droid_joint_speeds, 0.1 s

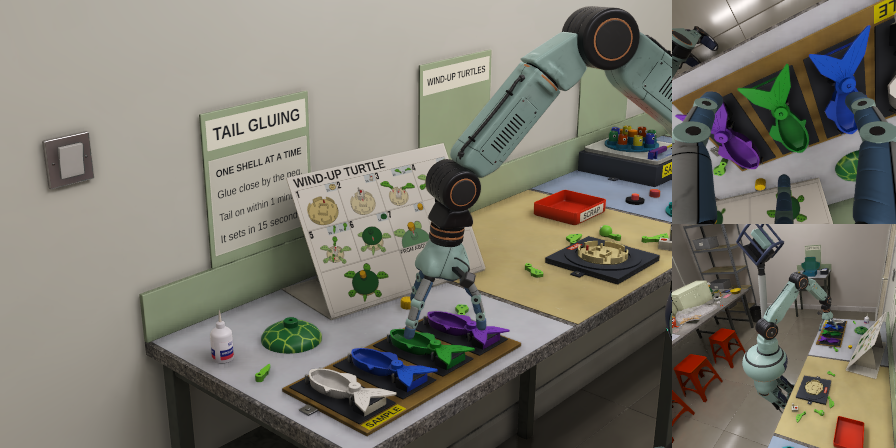R joints -40 38 94 -13 37 30, 423 356 92, 11 2 -99, 94 34 11, 142, tips 0 -82 147, 71 41 146, -71 41 147. Torso joints 285. Base. Camera -152 1757 823, 45 -82 -34, -88 -48 -3

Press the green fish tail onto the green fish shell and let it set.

[0.14, -0.33, 0.25, 0.20, -0.18, -0.15, 0.00, 0.000, 0.000, 0.000, 0.000, 0.000, 0.000, 0.000, 0.000, 0.000, 0.000, 0.000, 0.000, 0.00]
